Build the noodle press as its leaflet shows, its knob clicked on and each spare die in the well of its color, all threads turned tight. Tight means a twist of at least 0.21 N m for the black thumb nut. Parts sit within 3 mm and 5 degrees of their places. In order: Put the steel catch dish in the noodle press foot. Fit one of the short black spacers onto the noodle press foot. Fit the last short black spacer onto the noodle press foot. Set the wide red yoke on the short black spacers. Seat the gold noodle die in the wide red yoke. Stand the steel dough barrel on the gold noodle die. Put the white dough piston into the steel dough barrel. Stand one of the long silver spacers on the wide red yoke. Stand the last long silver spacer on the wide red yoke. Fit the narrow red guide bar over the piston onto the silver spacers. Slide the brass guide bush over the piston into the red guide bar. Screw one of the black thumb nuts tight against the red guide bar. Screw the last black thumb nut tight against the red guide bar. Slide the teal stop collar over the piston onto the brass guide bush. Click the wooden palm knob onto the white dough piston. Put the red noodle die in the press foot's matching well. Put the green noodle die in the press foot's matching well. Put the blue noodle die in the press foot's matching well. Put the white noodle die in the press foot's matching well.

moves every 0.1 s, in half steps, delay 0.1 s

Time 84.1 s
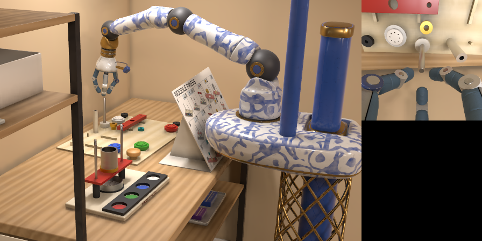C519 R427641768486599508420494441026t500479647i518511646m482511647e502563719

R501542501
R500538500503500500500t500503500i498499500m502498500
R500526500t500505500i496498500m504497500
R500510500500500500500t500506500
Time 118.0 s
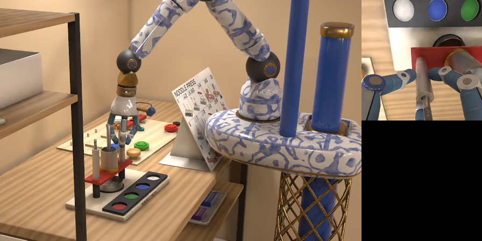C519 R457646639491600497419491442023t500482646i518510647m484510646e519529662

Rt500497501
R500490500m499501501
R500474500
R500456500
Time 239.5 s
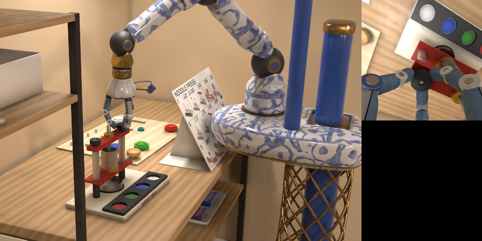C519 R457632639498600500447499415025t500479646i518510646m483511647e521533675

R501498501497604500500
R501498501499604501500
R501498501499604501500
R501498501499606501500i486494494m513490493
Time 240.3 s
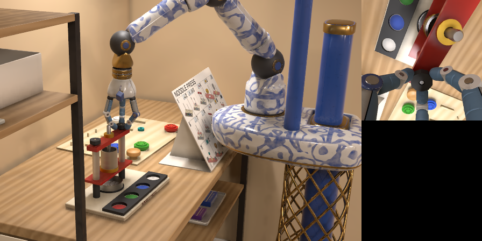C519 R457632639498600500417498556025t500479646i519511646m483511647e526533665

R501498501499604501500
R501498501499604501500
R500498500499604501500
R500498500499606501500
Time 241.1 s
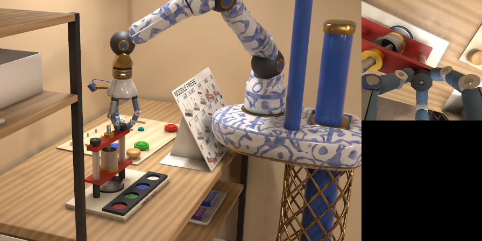C519 R457632639497600500558501581025t500479646i518511646m483510647e531536654

R500498500499576501500m499501500
R500498500500534500500t500498500i501501500m499501500
R500498500500508500500t500498500i501501500m498500500
Rt500497500i502502500m497500500
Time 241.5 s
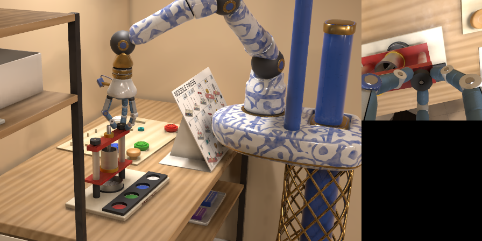C519 R457632639497600501592502539029t500477646i520511647m481513647e532537650

Ri503502500m496500499
R501500501500498500500
R501500501501466499500t500499500m497501500
R500500500501422499500t500499500
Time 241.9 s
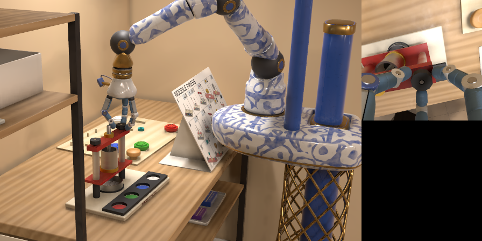C519 R457632639497600501592502539035t500475646i522513647m478512646e533537650

R500500500501398499500m499501500
R501500501501394499500t500499500
R500498500503392500500e492492520
R499500501503394500500
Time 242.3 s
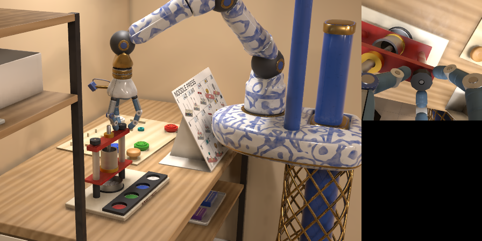C519 R457632639498600501546501589037t500474646i523513647m476513647e530535655

R500500500501394499500
R500498500503392497500
R500498500501392499500
R500500500501394499500
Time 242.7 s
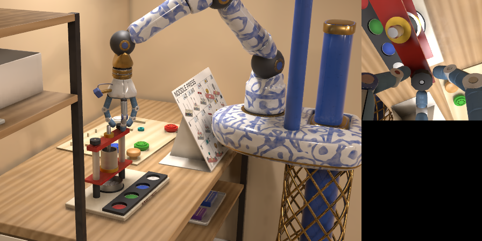C519 R457632639497600501466498594038t500473646i523513647m476514646e528534660

R501500501503394500500
R500500500501392499500
R500500500503392497500
R500500500503392497500
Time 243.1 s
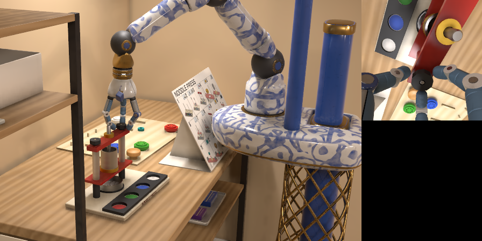C519 R457632639497600501408497539038t500473646i523513647m476514646e526533666

R500498500501394499500
R500498500501392499500
R501500501501394499500
R500500500501394499500
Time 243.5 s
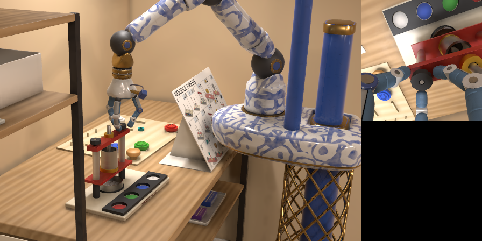C519 R457632639497600501414498450038t500473646i523513647m476514646e522533672

R500498500503392500500
R500500500503394500500
R500500500501394499500e489502517
R500500500503392497500
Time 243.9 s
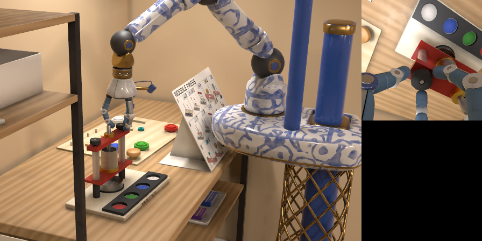C519 R457632639497600501468500405038t500473646i523513647m476514646e521533676

R501500501503392500500
R501500501503392500500
R500498500501392499500
R500500500501392499500i499499500m501500500
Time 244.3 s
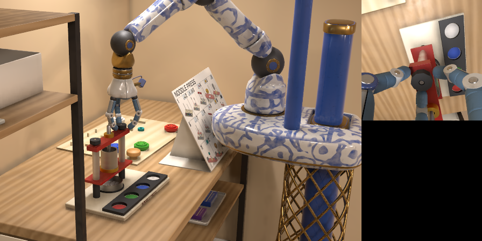C519 R457632639497600501548502412038t500473646i523513647m476514646e518534681

R500500500503394500500t500506500i494496500m506497500
R500500500503394500500t500511500i490494500m510494500
R500500500501426499500t500511500i493496500
R499500501501470499500t500501499i496497497m503498498
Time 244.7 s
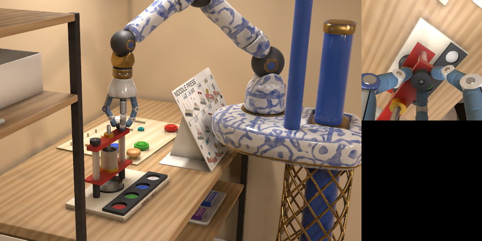C519 R457632639497600501597503476029t500478646i520511647m481511647e515536686

R500500500500494500500t500504496i492493494m507496495
Rt500507495i488491492m511494493
Rt500506497i491493495m508496496
R500498500500534500500t500509496i488491493m512494494
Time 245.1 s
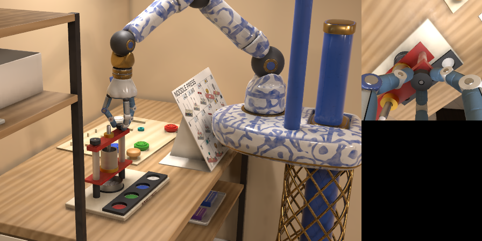C519 R457632639497600501599503489026t500479646i518511646m482510646e514537687

R500498500499578501500t500510496i486489492m514493493
R500498500499602501500i486491492m513492493
R500498500497608500500t500511495i483490491m514491492
R500498500497608500500t500513494i481490490m516489491
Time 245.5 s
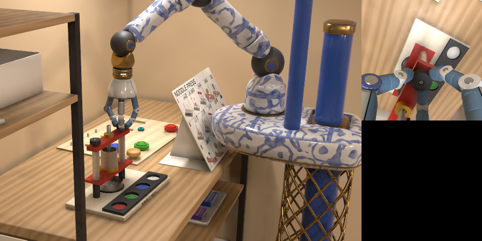C519 R457632639497600501583503444025t500479646i519510646m483511646e516535684

R500498503499608501500t500514493i480489488m516489490
R501498501499608501500
R501498501499608501500m517488490
R501498501497608503500
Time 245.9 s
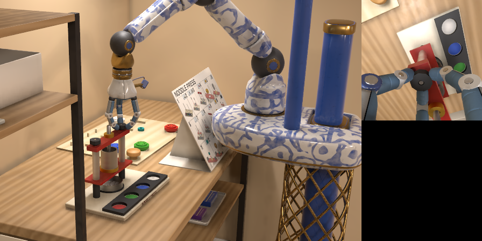C519 R457632639497600501515501401025t500479645i518510646m483511645e519534679

R501498501497608503500
R501496501497606500500
R501496501497608500500
R501498501499608501500
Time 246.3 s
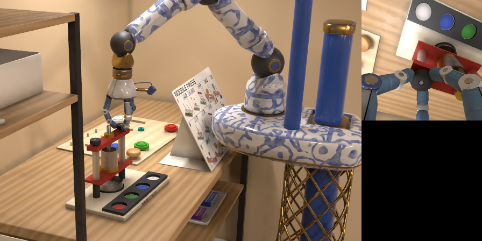C519 R457632639497600501438499422025t500480645i518510646m484511646e522533674

R501498501499608501500m515486490
R501496501499608501500
R503496500497606503500i478491489m513485490
R503496500497610503500
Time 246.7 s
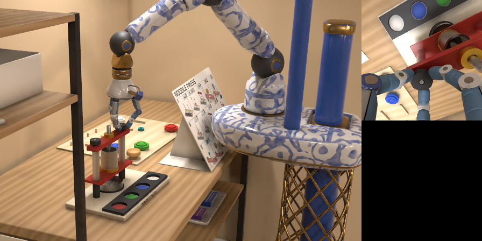C519 R457632639497600501400497503024t500479645i520508646m486513645e525532667

R501496499497608500500i477493489m511483491
R501496499499586501500
R500500500501458501500i475496488m509480490
Ri475497488m508478490
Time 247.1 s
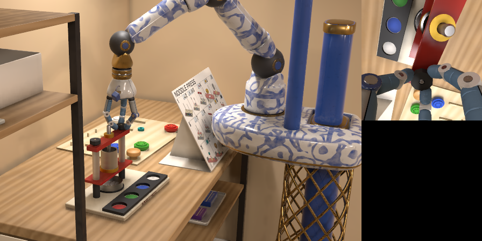C519 R457632639498600501422498563025t500479645i521506646m488515645e526533664

R501498501
Ri480492489m514483489
hold
R503498503500508500500t501517492i477489487m519481486
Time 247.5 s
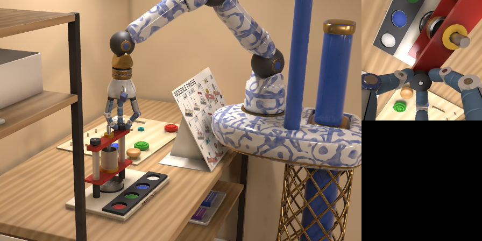C519 R457632638497600501407497535024t500479645i517510645m482510646e525533666

R503498503500522500500i476489486
R503498503500530500500t500518491m519480485
R503498503500532500500
R503498503500532500500i474492485
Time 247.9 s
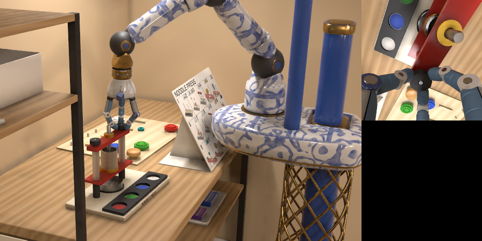C519 R457632639497600501414497551024t500479645i518508646m485512645e526533665

R501498501500534500500m515477486
R501498501501530499500
R500500500500500500500t501518491i471495484m512475486
hold
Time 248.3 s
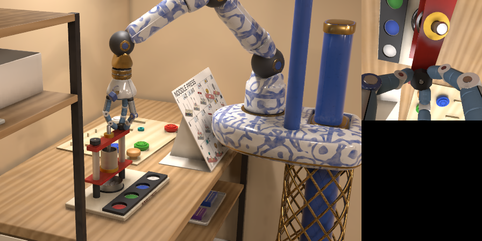C519 R457632639498600502425498566024t500479645i519506646m487513645e526533664

Rt501518491i471496485m512474486
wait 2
Rt501517492i473494486m513475486
Rt500509496i487496494m508488494
R501498501t500499500i499500500m500500501
Ri501501500m499500500
Rt500499500m498500500
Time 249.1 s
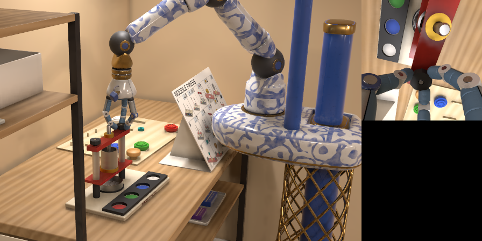C519 R457632639498600501422498562026t500478645i520506646m486513645e526533664

Rt500498500i500502500m497500500
Rt500497500i501502500m496500500
Rt500496500i502503500m496501500
Rt500498500
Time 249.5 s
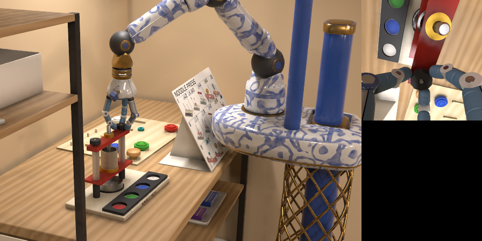C519 R457632639498600501422497563033t500474645i522509646m482514646e526533664

Ri503503500m496501500
Rt500499501i502503500m495500501
R500490500i502503500
R500476500t500498501i501503500m497499501
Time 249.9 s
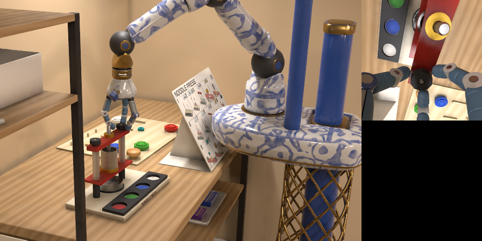C519 R457632639498600501423497563038t500473646i524512646m478515646e526533664

R500458506m498500500
R503442514
R503450528499500499500m499500500
R502470544499500496500
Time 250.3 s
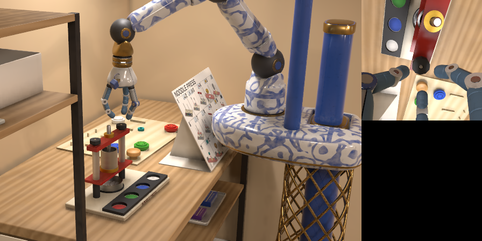C519 R457622641497600501422497563041t500471647i525514646m476515646e529530666

R501492542
R499512527500500497500
R500516511
R500510506
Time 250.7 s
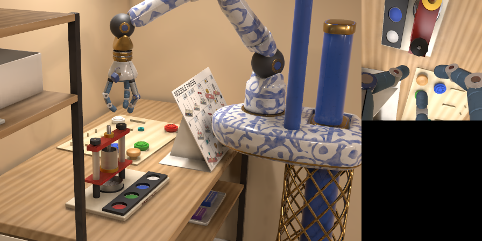C519 R457622649500600500422500563042t500471647i525514646m475515646e529528671

hold
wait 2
Rt500496501i503502501m497502501
Rt500483504i515509504m485508504
Rt500464504i531518504m469518504
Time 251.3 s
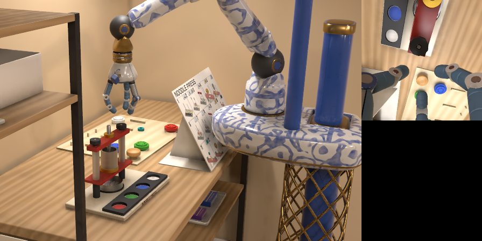C519 R457622649500600500422500563045t500469647i526515647m474515647e529528671

Rt500456500i538522500m460523500
Rt500463496i533519496m467519496
hold
hold
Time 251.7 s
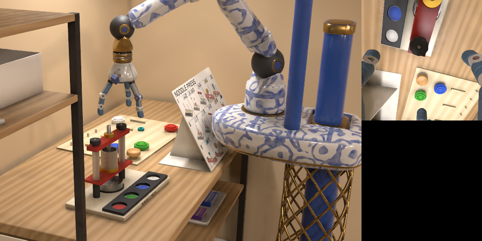C519 R457622649500600500422500563136t500423648i565538648m434538649e529528671

hold
hold
hold
R501500501t500501500i499500500m501500500
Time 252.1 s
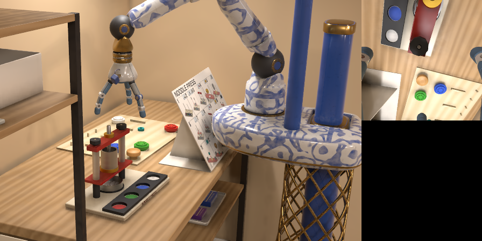C519 R457622649500600500422500563142t500418647i571541646m430541647e529528671

R500500511500498500500t500509500i494497500m505497500
R502502524500494500500t500513500i490494500m510494500
R502506538500488500500t500511500i490494500m510494500
R504508548499484501500t500508500i490494500m510494500
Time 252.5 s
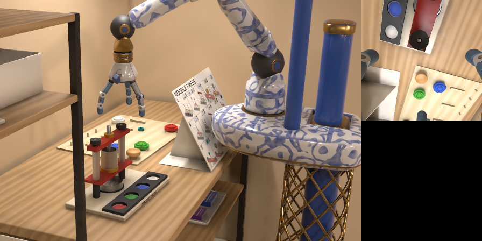C519 R458623653500600500420500560129t500428647i563536647m437536647e529527672

R504510559499480501500t500506500i490494500m510494500
R503514569500478500500t500505500i490494500m510494500
R501518571501476499500t500505500i490494500m510494500
R504520571500476500500t500506500i490494500m510494500
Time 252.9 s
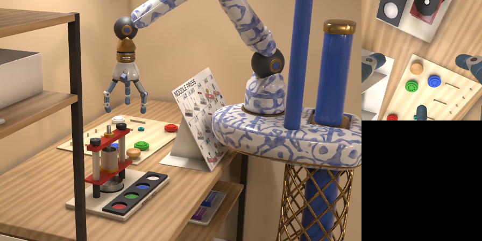C519 R458626666499600500412500547106t500436647i551530647m449530647e529525678

R504520571500476500500t500508500i490494500m510494500
R504522571500476500500t500508499i490494498m510494498
R503524569500476500500t500509500i490494494m510494494
R503524569500478500500t500509500i490494490m510494490
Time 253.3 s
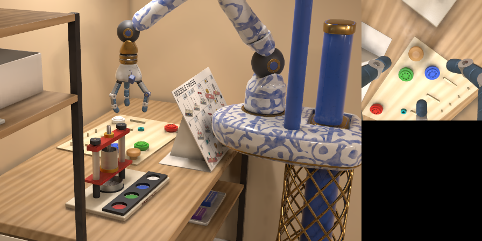C519 R459631684500600500404500528078t500446646i538522645m462522645e528525687

R503524569501478499500t500509500i489494488m511494488
R504526568501476499500t500510496i490494491m510494491
R504528568500476500500t500512491i491495495m508495495
R505528566500478500500t500512488i497498498m503498498
